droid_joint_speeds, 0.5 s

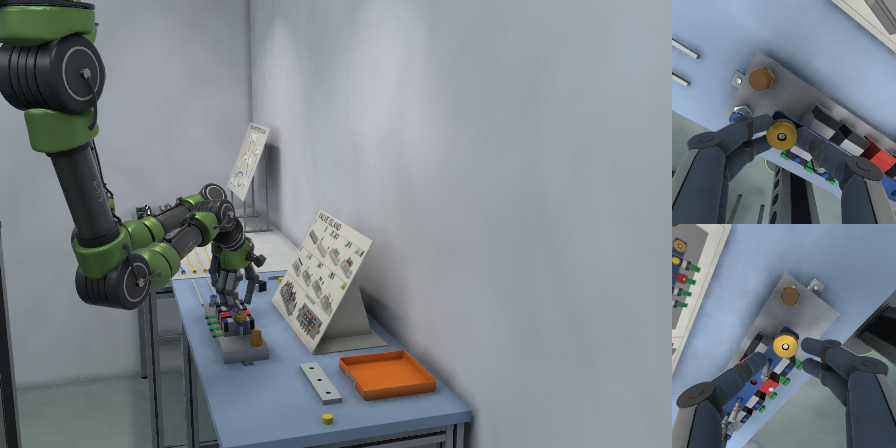R joints -51 12 93 -8 -63 -168, 429 188 923, 4 4 -100, -76 -64 -5, 35, tips 0 -27 145, 12 25 147, -12 25 147. L joints 37 3 100 40 -106 91, 429 405 892, -1 3 -100, 46 -89 -3, 20, tips 0 19 144, 12 -19 146, -12 -18 146. Torso joints 708. Base. Camera 168 -1431 1453, 29 94 -21, 96 -29 0

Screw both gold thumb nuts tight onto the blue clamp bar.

[0.00, 0.03, -0.05, 0.01, -0.04, -0.01, 0.72, 0.000, 0.000, 0.000, 0.000, 0.000, 0.000, 0.000, 0.000, 0.000, 0.00, 0.00, 0.00, 0.00, 0.00, 0.00, 0.96, 0.000, 0.000, 0.000, 0.000, 0.000, 0.000, 0.000, 0.000, 0.000, 0.000, 0.000, 0.000, 0.000]
